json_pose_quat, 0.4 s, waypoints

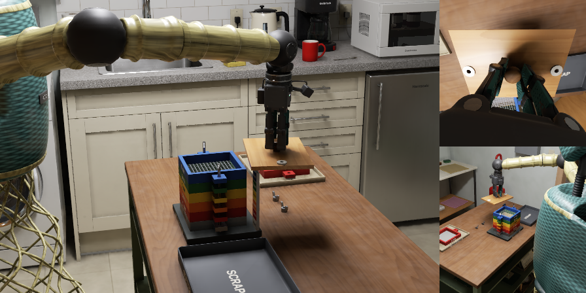R 855 -151 249, -1 0 -100, -13 -99 0, 29. Base. Camera 900 -1758 771, -11 94 -32, 99 11 -2
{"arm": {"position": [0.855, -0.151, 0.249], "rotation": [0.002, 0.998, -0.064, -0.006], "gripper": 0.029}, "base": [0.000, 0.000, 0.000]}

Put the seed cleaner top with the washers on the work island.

{"arm": {"position": [0.952, -0.167, 0.196], "rotation": [0.002, 0.994, -0.112, -0.005], "gripper": 0.000}}
